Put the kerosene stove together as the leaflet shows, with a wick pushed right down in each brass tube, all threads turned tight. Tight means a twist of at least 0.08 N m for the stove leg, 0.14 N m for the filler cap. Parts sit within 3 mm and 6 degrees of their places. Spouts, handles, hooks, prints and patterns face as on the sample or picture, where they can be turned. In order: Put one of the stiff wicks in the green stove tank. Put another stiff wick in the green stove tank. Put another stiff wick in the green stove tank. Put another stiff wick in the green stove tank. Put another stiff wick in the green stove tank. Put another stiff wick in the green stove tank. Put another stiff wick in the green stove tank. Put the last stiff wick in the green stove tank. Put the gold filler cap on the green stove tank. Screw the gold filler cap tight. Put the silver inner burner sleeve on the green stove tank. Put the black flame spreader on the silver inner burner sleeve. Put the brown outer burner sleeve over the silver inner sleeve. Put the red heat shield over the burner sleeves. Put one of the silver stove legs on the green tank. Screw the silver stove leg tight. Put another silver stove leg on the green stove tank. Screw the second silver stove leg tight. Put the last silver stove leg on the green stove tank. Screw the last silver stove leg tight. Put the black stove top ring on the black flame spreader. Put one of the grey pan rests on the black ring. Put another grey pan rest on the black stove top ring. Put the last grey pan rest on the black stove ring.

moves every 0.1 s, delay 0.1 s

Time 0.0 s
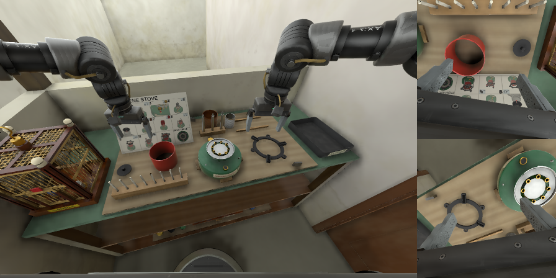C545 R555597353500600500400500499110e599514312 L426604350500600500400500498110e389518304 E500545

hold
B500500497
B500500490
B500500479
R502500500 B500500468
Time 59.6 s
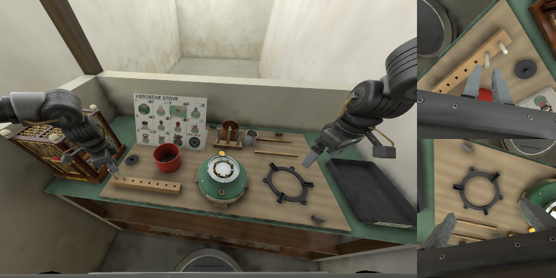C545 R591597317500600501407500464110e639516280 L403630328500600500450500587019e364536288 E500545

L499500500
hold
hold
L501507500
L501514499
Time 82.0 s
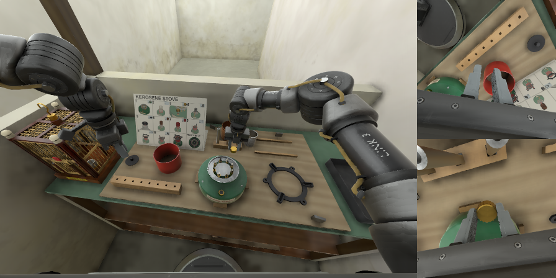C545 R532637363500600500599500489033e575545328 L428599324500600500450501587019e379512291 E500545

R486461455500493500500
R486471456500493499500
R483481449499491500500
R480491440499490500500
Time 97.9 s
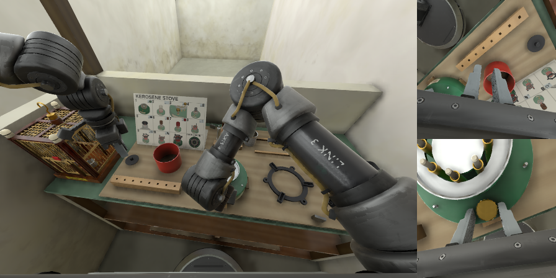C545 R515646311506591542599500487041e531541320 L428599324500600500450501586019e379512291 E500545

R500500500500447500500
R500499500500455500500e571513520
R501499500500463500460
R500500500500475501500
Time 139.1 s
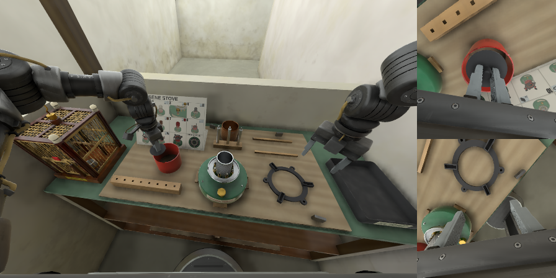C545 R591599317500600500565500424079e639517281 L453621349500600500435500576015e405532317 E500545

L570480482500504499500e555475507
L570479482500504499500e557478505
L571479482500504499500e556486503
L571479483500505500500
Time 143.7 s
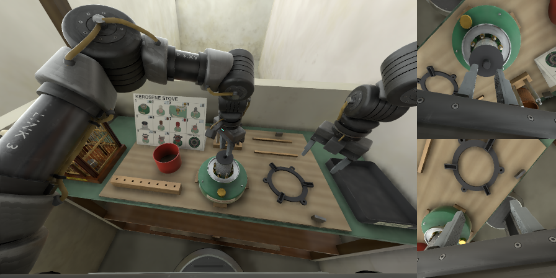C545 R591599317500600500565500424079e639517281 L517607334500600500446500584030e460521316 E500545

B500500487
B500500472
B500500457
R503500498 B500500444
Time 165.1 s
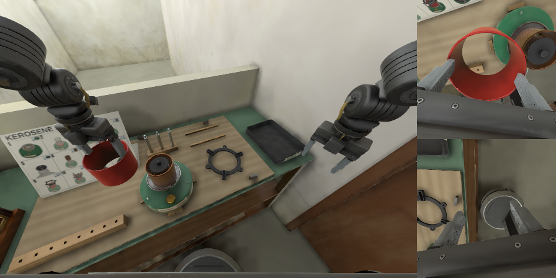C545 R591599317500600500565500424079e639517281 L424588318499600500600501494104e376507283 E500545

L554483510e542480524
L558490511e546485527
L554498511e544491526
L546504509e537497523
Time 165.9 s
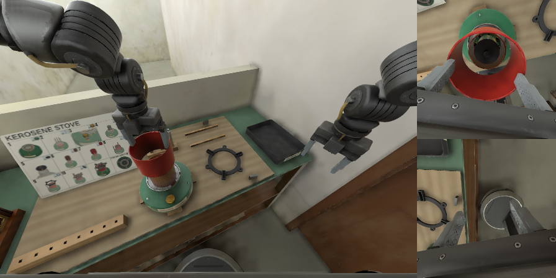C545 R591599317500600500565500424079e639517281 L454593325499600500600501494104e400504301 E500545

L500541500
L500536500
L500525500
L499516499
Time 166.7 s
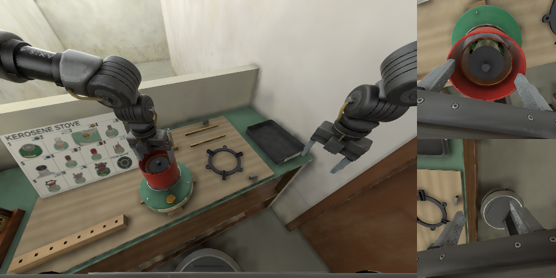C545 R591599317500600500565500424079e639517281 L454609324500600500600500494104e400514308 E500545

hold
hold
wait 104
L499504500
L499509500500500499500
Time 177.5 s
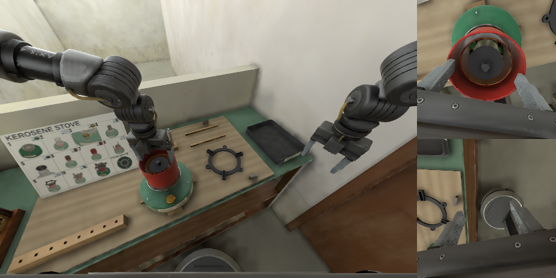C545 R591599317500600500565500424079e639517281 L454610325500600500600500494104e400515308 E500545

L499512500
L499512500
L500510500
L500508500
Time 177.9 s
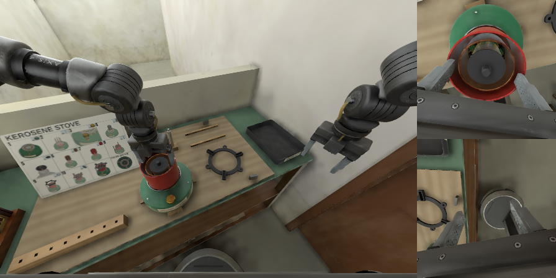C546 R591599317500600500565500424079e639517281 L453614325500600500600500494104e400518309 E500545

L501505499
hold
hold
hold
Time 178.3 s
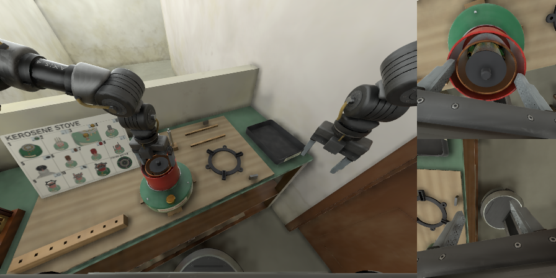C545 R591599317500600500565500424079e639517281 L454615325500600500600500494104e400519310 E500545

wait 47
L500500500500500500493
hold
hold
hold
L499499500
L499494500
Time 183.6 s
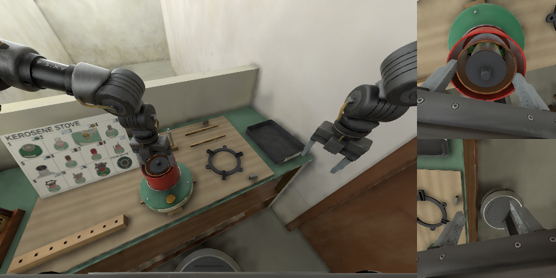C545 R591599317500600500565500424079e639517281 L454615325500600500600500494097e400519310 E500545

L500488500
L500481500
L500477499
L500479500
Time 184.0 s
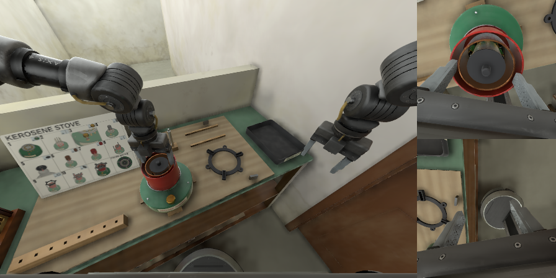C545 R591599317500600500565500424079e639517281 L453610325500600500600500494097e399515308 E500545

L500485500
L500493500
hold
hold
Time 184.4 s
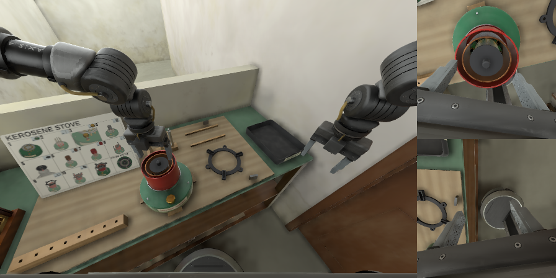C545 R591599317500600500565500424079e639517281 L453605325500600500600500494097e399513306 E500545

hold
B500500506
B500500517
B500500532
R498499501 L498500500 B500500545
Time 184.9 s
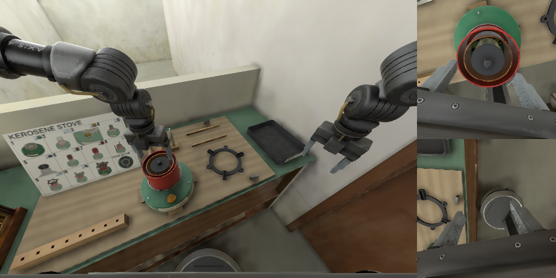C545 R591600317500600500565500424079e637517283 L453605325500600500600500494097e397513305 E500545

R497499501 L497500500 B500500555
B500500565
R498500500 L498500499 B500500571
B500500578
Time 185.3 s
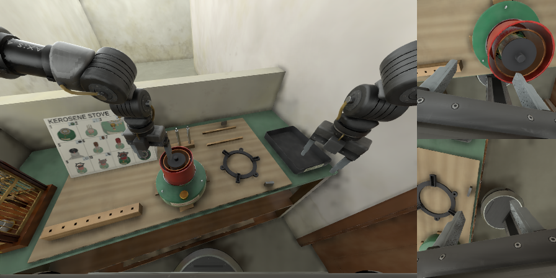C546 R591599317500600500565500424079e639517281 L453605325500600500600500494097e399513306 E500545

B500500581
B500500582
B500500582
B500500578
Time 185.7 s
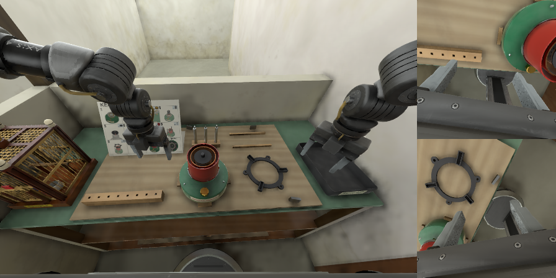C546 R591599317500600500565500424079e637517285 L453605324500600500600500494097e396513303 E500545

B500500573
B500500564
B500500555
B500500544
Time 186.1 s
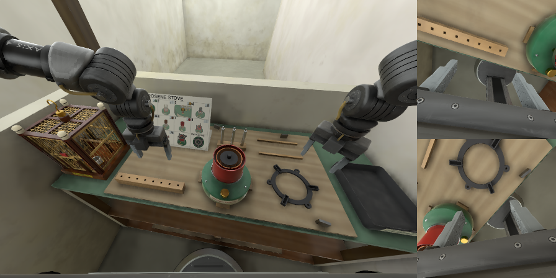C545 R591599317500600500565500424079e638517284 L453605324500600500600500494097e397513304 E500545

R502500499 L502500500 B500500532
B500500519
R502500499
R502500499 L502499500
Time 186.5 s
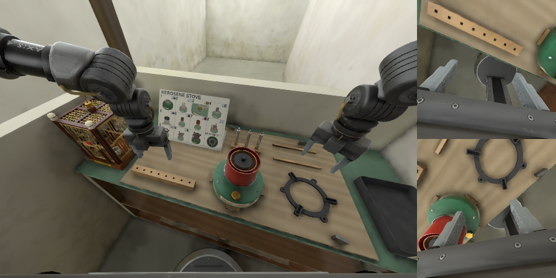C545 R591599317500600500565500424079e639517281 L453605325500600500600500494097e399513306 E500545

hold
hold
hold
hold
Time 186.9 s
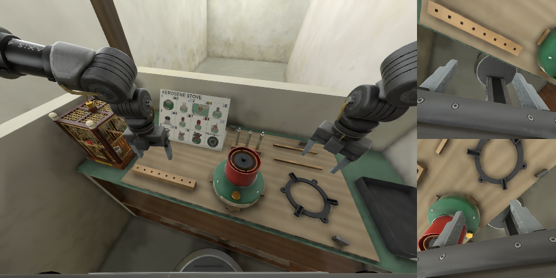C545 R591599317500600500565500424079e639517281 L453605325500600500600500494097e399513306 E500545

R496501505500500500492
R493504511
R485507523500500500492
R477511534
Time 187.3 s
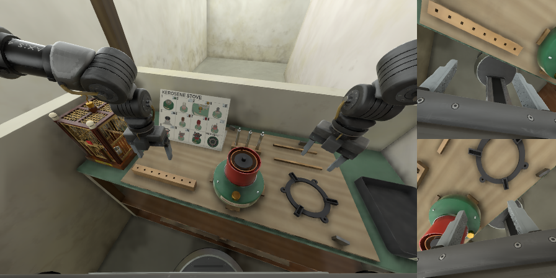C545 R589600319500600500565500424066e636517285 L453605325500600500600500494097e399513306 E500545

R467514547500500500492
R463517555e454502548
R460518559500499500492e449505548
R459518560e446509546
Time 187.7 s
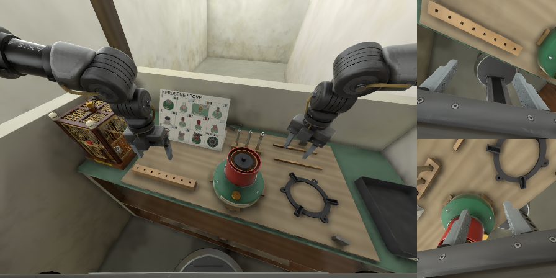C545 R577606337500600500565499424051e619517302 L453605325500600500600500494097e399513306 E500545

R459518560501499500492e444513542
R459519561e440516539
R460519560501500500492e437519535
R460518559e433522531
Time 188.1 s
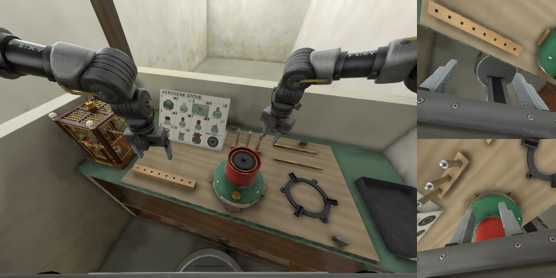C545 R561613360501600499566499425035e596523318 L453605325500600500600500494097e399513306 E500545

R463517556501500500496
R467515550
R473512541
R479510533
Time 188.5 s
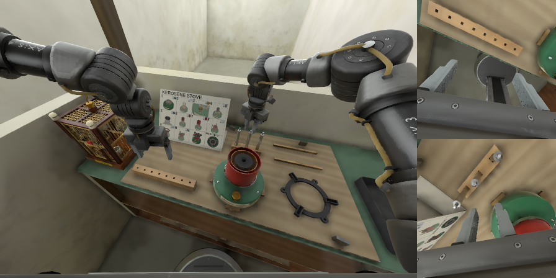C546 R547619380500600499566499425030e570534325 L454605325500600500600500494097e399513306 E500545

R486506522
R492503514e473520503
R496501507e485511501
hold
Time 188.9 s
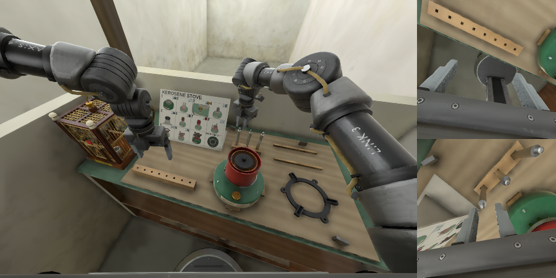C545 R542622388500600500566500425030e558541327 L454605325500600500600500494097e399513306 E500545

hold
hold
R500504501
R500510502500500501500
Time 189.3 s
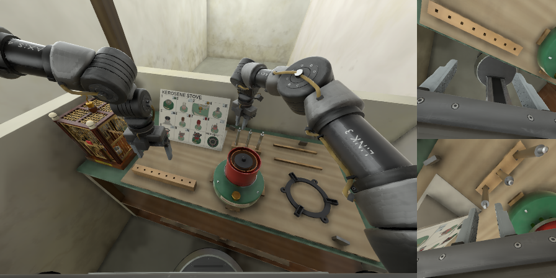C545 R542623388500600500566500425030e558541327 L453605325500600500600500494097e399513306 E500545

R500518502
R500522502
R500523501
R500522500
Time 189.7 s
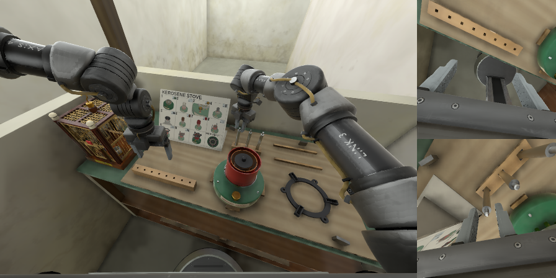C546 R542630389500600500566500425030e557547327 L453605325500600500600500494097e399513306 E500545

R500517500
R500512500500499500470
R500505500
hold
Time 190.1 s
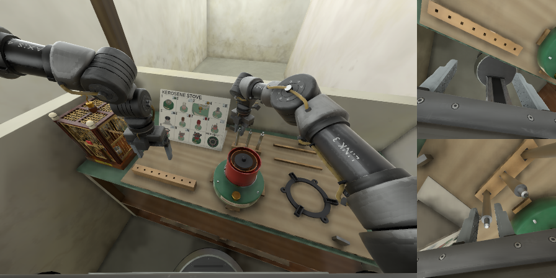C545 R542635389500600500566500425015e557550328 L453605325500600500600500494097e399513306 E500545

hold
R500499500
R500493500
R500485500
R500472498500499500500
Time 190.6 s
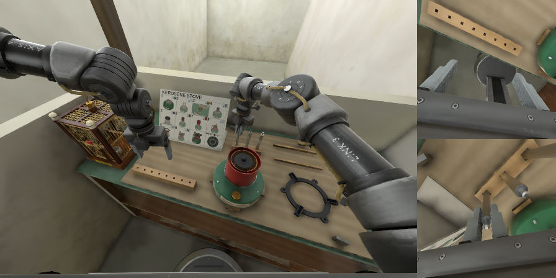C546 R542634389500600500566500425015e557549328 L453605325500600500600500494097e399513306 E500545

R500463494500495500500
R501463484500482500500
R502470473499468500500
R503479464499456500500e544463490
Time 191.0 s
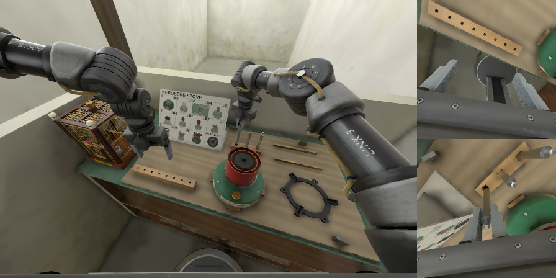C546 R542621385500600500576500436015e565535326 L454605325500600500600500494097e399513306 E500545

R503485459500451500500e542468489
R503488457500448500500
R503488457499448500500
R502488458499448500500
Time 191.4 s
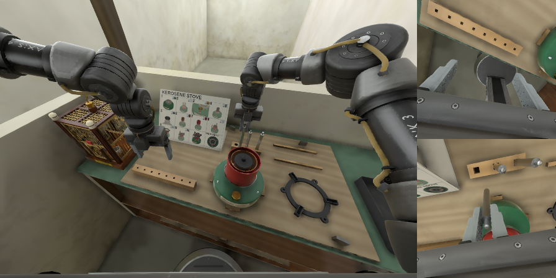C545 R543615368500600500600500503015e579523321 L453605325500600500600500494097e399513306 E500545

R502489458499450500500
R502495463499456500500e523489490
R503502470499465500500e518497494
R502508483499478500500
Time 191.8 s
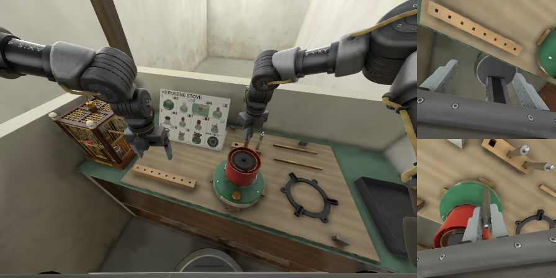C545 R544612355501600500584499554015e588518318 L454605325500600500600500494097e399513306 E500545

R501510492499489500500
R499507498
hold
R500500500
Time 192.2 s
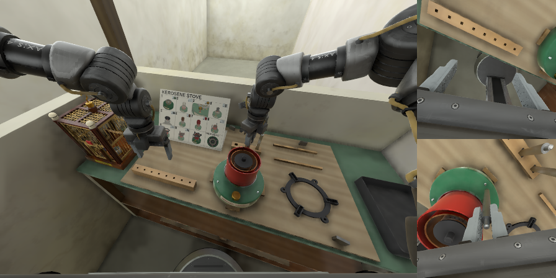C546 R545615352501600499575500566015e589518317 L453605325500600500600500494097e399513306 E500545

hold
hold
R497502504501500501500
R494505507
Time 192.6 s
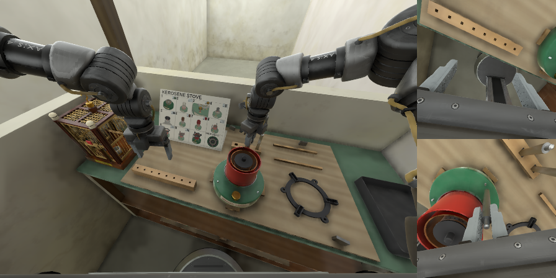C545 R544615352500600499575500566015e589519318 L453605325500600500600500494097e399513306 E500545

R494508507
R496510504
R498511502
R499509500
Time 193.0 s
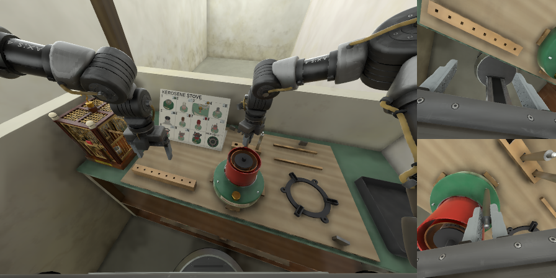C546 R543619354500600500575500566015e587521319 L454605325500600500600500494097e399513306 E500545

R500506500
hold
hold
hold
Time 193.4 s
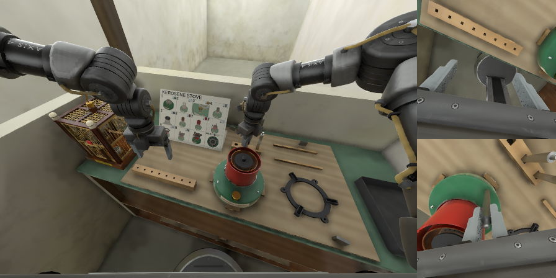C545 R542620355500600500575500566015e587522320 L454605325500600500600500494097e399513306 E500545

R501503499500513500500
R501502499500527500500
R501502499500544500500
R501502499500554500500
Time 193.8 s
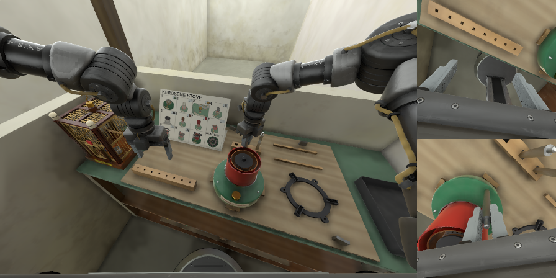C545 R542620355500600500587500549015e588524320 L454605325500600500600500494097e399513306 E500545

R500502499500561500500e506511503
R500502499500563500500
R500502499500564500500
R500502499500563500500e504513503
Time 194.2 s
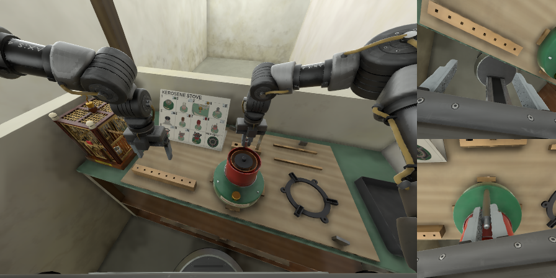C545 R542620355500600501596500473015e589529321 L453605325500600500600500494097e399513306 E500545

R499502499500563500500
R499503499500563500500e500503501
R499503499500563500500
R499503500500563500500e498498500
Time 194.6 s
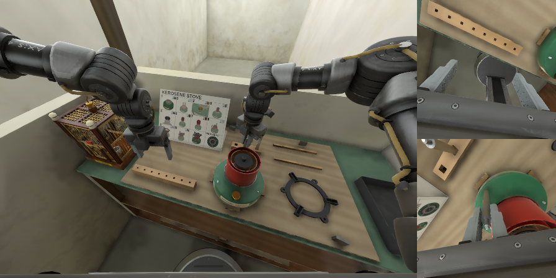C545 R543620355501600500536500407015e590531322 L453605325500600500600500494097e399513306 E500545

R499503500500563500500e499500500
R499503500500563500500e499500500
R499503501500563500500e499500500
R499503501500563500500
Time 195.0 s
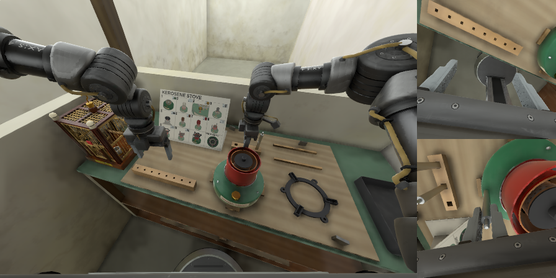C545 R543620355501600500465500406015e590530322 L453605325500600500600500494097e399513307 E500545

R499503501500563500500e500503501
R499503501500561500500e499502501
R499503502500553500500
R500503502500542500510
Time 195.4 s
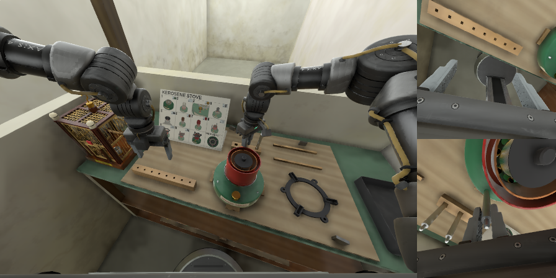C545 R542620355501600499408500460015e590531322 L453605325500600500600500494097e399513307 E500545

R500503502500526500508
R500503502500513500500
hold
hold
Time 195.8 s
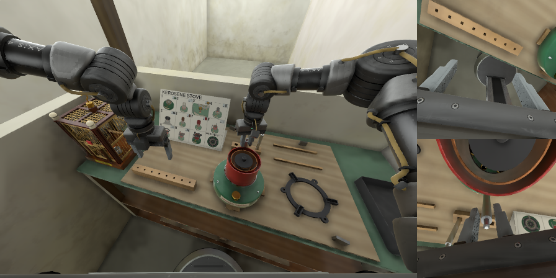C546 R543621354500600499400500490023e590533322 L453605325500600500600500494097e399513306 E500545

hold
hold
hold
hold
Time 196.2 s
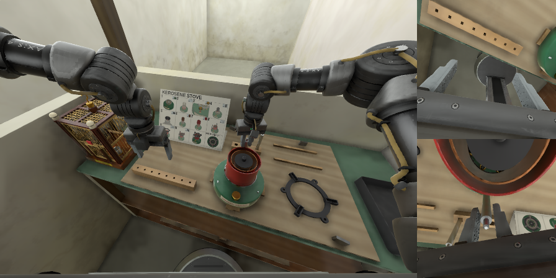C545 R543621355500600499400500490023e590533323 L453605325500600500600500494097e399513306 E500545

R500499500500487500500
R500498499500473500500e497491498
R500498499500455500500
R500499500500443500500
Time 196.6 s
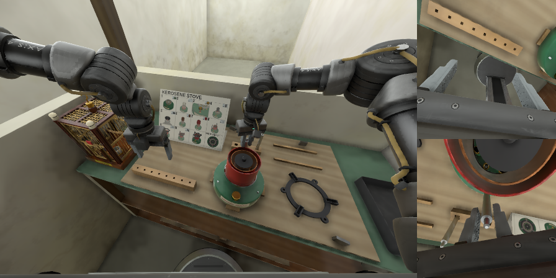C545 R542621354500600499405500469023e589530322 L453605325500600500600500494097e399513306 E500545

R499499500500436500500e494486497
R499500500500435500500
R500500500500435500500
R500500499500435500500
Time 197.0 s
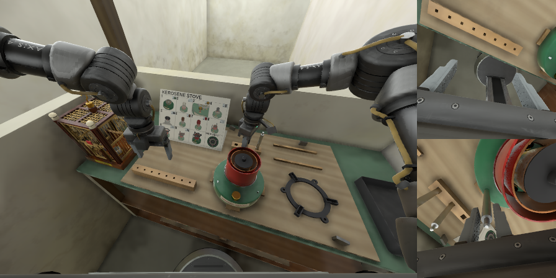C545 R542621355501600500469500405023e587526321 L453605325500600500600500494097e399513306 E500545

R500499500500435500500e494486496
R500500500500435500500e496491497
R500500500500435500500
R500500499500436500500e503501500
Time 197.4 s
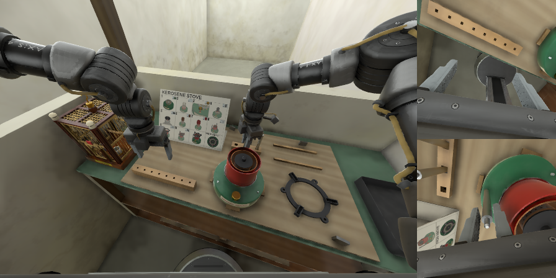C545 R542620355501600500552500415023e586522320 L454605325500600500600500494097e399513306 E500545

R500500499500436500500
R500500499500435500500e502500500
R500500500500434500500e502500499
R500500500500435500500
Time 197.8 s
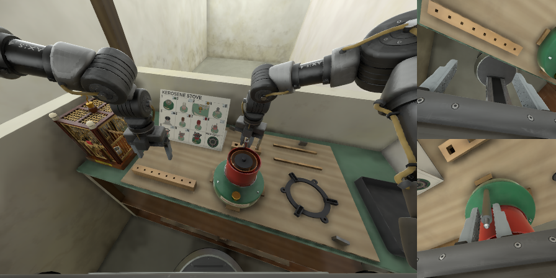C545 R542621354500600501596500473023e586522320 L453605325500600500600500494097e399513306 E500545

R500500500500435500500e503502500
R500500500500436500500
R500500500500435501500e504502500
R501500500500435500500
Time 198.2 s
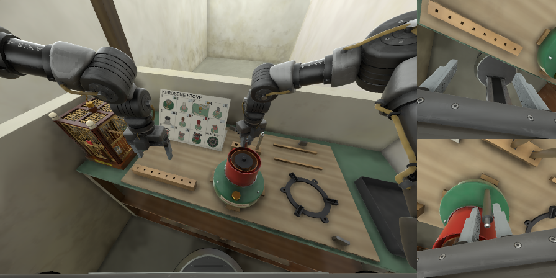C545 R542621354500600500578500563023e586522320 L453605325500600500600500494097e399513306 E500545

R500500500500434500500e502502500
R500499500500435500500
R500500500500435500500e502503501
R501500500500435500500
